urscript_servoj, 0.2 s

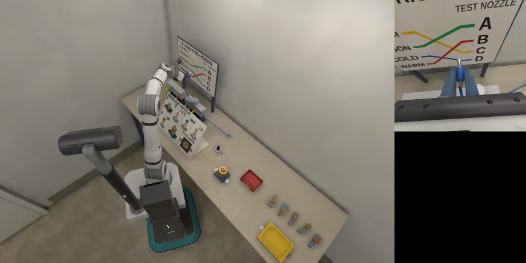R joints 18 17 93 -57 43 -100, 629 -322 1245, 36 -72 -60, -90 -44 -1, 14. Torso joints 527. Base. Camera -489 -99 2195, 55 -15 -82, -25 -97 1
servoj([0.3201, 0.3009, 1.6162, -0.9934, 0.7472, -1.7401])
rq_move(221)
set_torso([0.527])
set_base([0.000, 0.000, 0.0000])

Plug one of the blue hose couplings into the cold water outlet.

servoj([0.2854, 0.4146, 1.5303, -0.8448, 0.7789, -1.8225])
rq_move(254)
set_base([0.000, 0.000, -0.0001])
